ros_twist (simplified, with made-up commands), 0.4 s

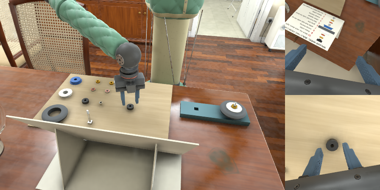R 824 -211 51, 0 0 -100, -28 96 0, 44. L 934 74 512, 30 -33 -90, 5 94 -33, 110. Camera 1414 -125 578, -77 -5 -64, -7 100 1

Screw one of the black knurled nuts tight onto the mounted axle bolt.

right_twist: {linear: {x: 0.000, y: 0.000, z: -0.037}, angular: {x: 0.00, y: 0.00, z: 0.00}}
right_gripper: {position: 0.044}
left_twist: {linear: {x: 0.000, y: 0.001, z: 0.000}, angular: {x: 0.00, y: 0.00, z: 0.00}}
left_gripper: {position: 0.110}
